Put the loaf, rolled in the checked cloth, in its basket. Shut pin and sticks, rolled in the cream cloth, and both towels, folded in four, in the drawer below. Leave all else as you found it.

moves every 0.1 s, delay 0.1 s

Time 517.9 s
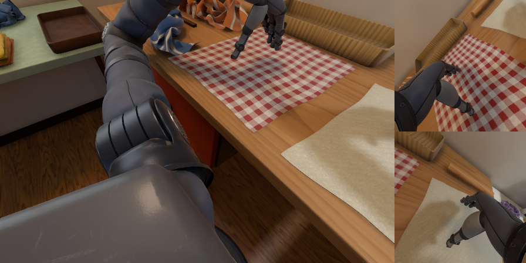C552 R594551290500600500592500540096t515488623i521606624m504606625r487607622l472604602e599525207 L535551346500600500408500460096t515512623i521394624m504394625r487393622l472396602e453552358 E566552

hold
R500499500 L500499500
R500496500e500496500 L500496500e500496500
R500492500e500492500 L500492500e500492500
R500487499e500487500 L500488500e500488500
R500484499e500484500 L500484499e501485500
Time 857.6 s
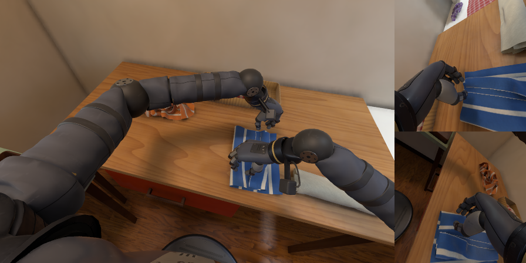C552 R536627304500600499413500549020t515532623i521566625m504568625r487567622l473569609e619598247 L560621345499600500403499475023t515470624i521434625m504431625r487433622l473431610e459572326 E515552

R499504500t501510497i500494498m500497499 L485509497500503499500t500495499i500503500m500501500
R499504500t500501500i500499500m500499500r500498500l500498500 L483509497500503500500t499506502i500499501m500502500r500502500l500502500
R499504500t500505499i500497500m500498500 L484510497500503500500t499500500i500501500m500502500r500501500
R500504500t499494502i500501501m500499501r500498500l500498500 L485511497500503500500t501492498i500504499m500504499r500502500l500502500
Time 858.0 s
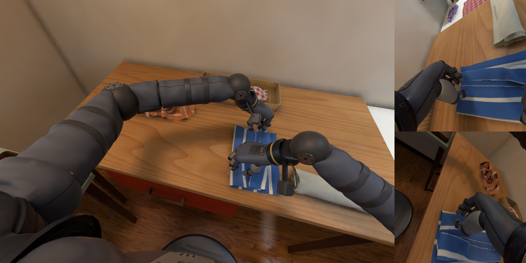C552 R535629304500600499413500549014t516535623i521564625m504566625r487565622l473567609e618598247 L553625344500600500402500481017t515467624i521437625m504433625r487435622l473433609e452575326 E515552

R500505500t500499500 L487511497500503500500t500501500i500499500m500499500e487503499
R500506500t501508498i500496499m500497499r500498500l500498500 L490511497500504500500t501495499i500503499m500501499l500501500e491502499
R499507500t500500501i500499500m500499500 L493513499t499506502i500499501m500502501r500501500l500501500
R499509500t501508498i500495499m500497499 L496515499499502501500t500498500i500502500m500501500
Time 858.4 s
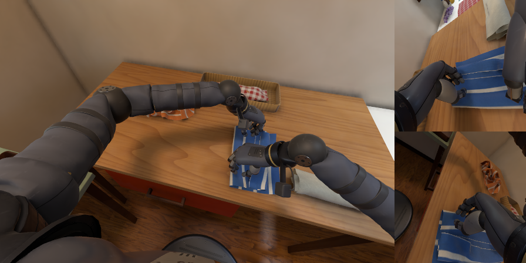C552 R535631304500600499413500549009t516538622i521561624m504564625r487563622l473565609e618599246 L548630343500600500401500485012t516464623i521439624m504435624r488437621l473434609e446577325 E515552

R500513500t499498501i500501500m500499500 L499516500t501488496i500507498m500504499
R501516500t499494502i500502501 L501517500500501500500t500503501i500499500m500502500
R502513499t499492502m500500501 L503514499i500497501
R504508499i500501501 L505508499
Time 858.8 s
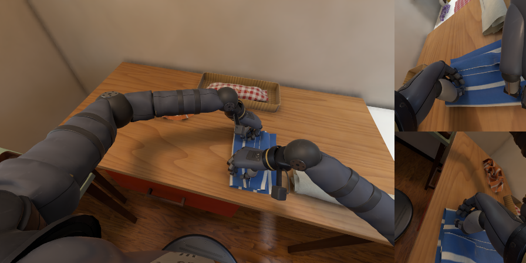C553 R535637304500600499413500549012t515535624i521562625m504563625r487563621l473565609e617601244 L548638342500600500401500487008t516462623i521441624m504438625r488437621l472435609e446580324 E515552

R510504498t500498500 L511503498
R516502496 L515502497
R518500495 L517500497
R517500495 L516500497
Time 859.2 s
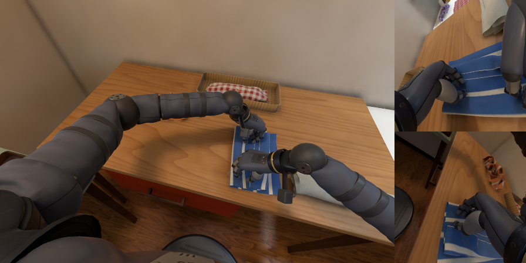C553 R540639303500600499413500549015t515532624i521562626m504562625r487563621l473565609e620600241 L553639342500600500401500487015t515468625i521438625m504438625r488437621l472435609e451582323 E515552

R516500496 L515499497
R516500496 L515499497
R515500496 L515499497
R516500497 L516500496
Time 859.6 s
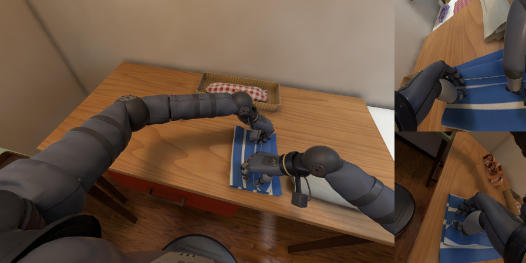C552 R547639301500600500413500549015t515532624i521562626m504562625r487563621l473565609e624597235 L559639340500600500401500487015t515468625i521438625m504438625r488437621l472435609e457582323 E515552

R516500497 L515500497
R516500497 L515500497
R516500496 L515500496e515497498
R516500496 L515500496
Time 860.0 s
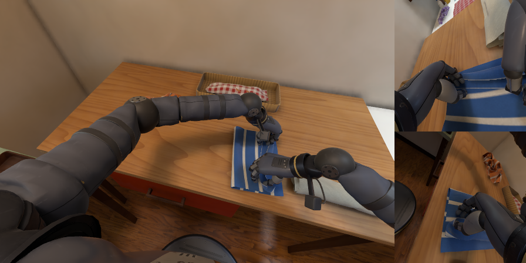C552 R554639300500600500413500549015t515532624i521562626m504562625r487563621l473565609e627593231 L566639339500600500401500487015t515468625i521438625m504438625r488437621l472435609e464582322 E515552

R516500497 L515499497
R516500497 L514500497
R517500496 L514500497500498500500
R517499496 L514499496500497500500
